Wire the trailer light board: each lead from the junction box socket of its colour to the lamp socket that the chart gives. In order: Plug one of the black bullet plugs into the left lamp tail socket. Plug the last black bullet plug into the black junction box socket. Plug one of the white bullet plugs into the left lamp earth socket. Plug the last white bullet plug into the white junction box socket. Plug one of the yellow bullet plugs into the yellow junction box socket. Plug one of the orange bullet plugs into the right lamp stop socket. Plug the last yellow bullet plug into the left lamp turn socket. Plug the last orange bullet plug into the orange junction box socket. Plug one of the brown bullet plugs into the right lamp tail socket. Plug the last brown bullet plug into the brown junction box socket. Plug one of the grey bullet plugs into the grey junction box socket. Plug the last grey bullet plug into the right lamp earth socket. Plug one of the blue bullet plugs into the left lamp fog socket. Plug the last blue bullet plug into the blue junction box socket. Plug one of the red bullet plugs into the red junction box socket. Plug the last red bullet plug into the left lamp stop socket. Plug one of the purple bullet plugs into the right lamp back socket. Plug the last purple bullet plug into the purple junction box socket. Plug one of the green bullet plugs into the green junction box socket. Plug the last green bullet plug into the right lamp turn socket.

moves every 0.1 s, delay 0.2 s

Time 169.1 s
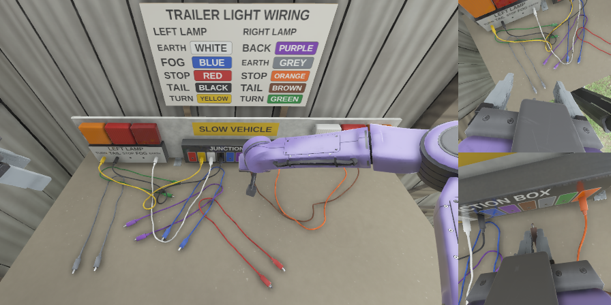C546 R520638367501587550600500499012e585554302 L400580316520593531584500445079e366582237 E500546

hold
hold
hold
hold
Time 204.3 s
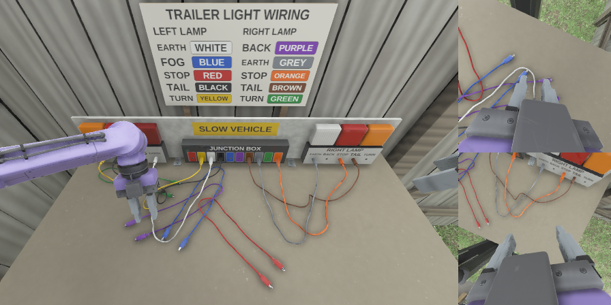C546 R602580313480593532584500554080e634582234 L445629314506588452401500486030e384558284 E500546

L513517502499525500500
L507510501500514500500
hold
hold
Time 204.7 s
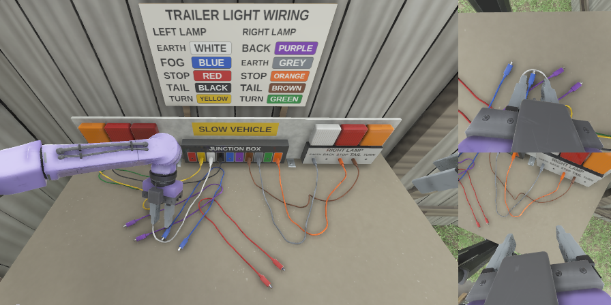C546 R602580313479593532584500554080e633582234 L452638315485587452404500529030e396562295 E500546

hold
L498506495500501500495
L495513490500502500491
L493524485
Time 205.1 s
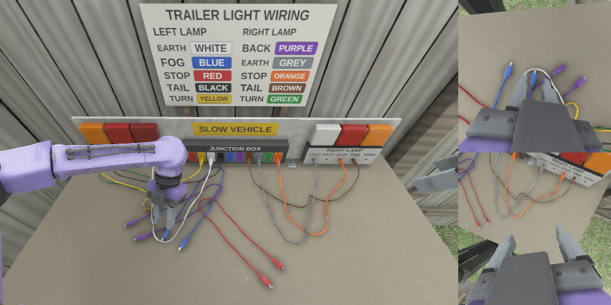C546 R602580313480593532584500554080e634582234 L453639315483587453406500534030e397562297 E500546

L492530485500502500500
L494529488
L497523493
L499513497
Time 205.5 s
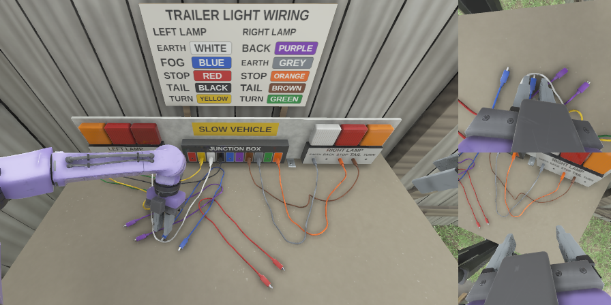C546 R602580314479593532584500554080e634582234 L451645312482587454407500536021e395565296 E500546

hold
hold
hold
L500500500500500499479
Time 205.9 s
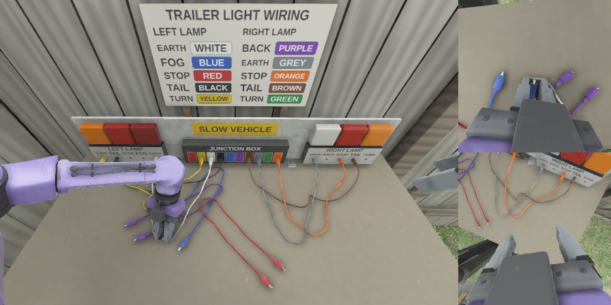C546 R602580313479593532584500554080e634582234 L450651310481587454407499537021e395568296 E500546

hold
hold
L500500500500500500500
L500499500
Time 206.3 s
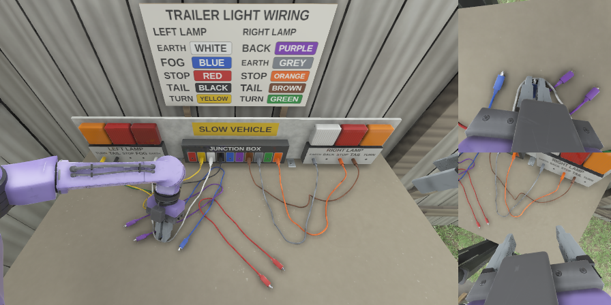C546 R602580313479593532584500554080e634582234 L450651310482587454407500537011e395568296 E500546

L500494500e499499499
L502487499e498496498
L511482497e504493502
L522481493e511491507
L536486488e522492514
L547492486e528497518
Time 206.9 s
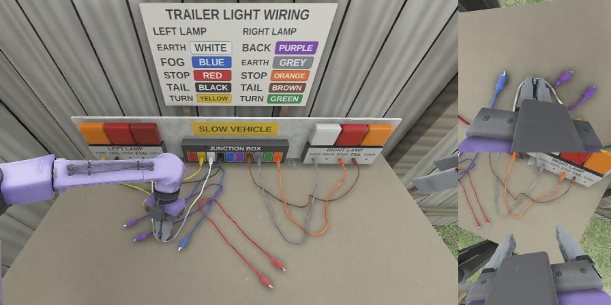C546 R602580313480593532584500554080e634582234 L451648310482587454407500537011e395567295 E500546

L553497484
L554501483
L547507485
L536513488
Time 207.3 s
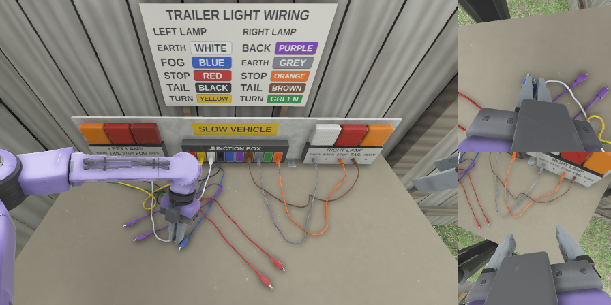C546 R602580313480593532584500554080e634582234 L464645306481587454407500537011e403565301 E500546

L522517493
L510518497
L503513499
L500507499500500500513
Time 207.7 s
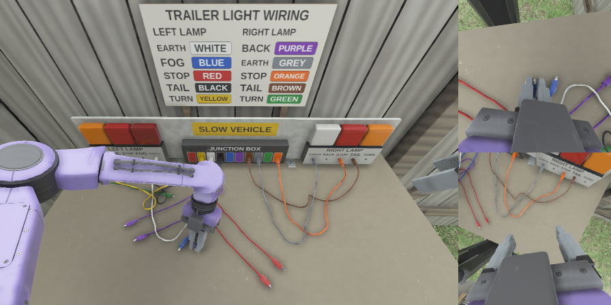C546 R602581313479593532584500554080e633582234 L477648301481587454407500537011e413567306 E500546

L500502500
hold
hold
L500499500
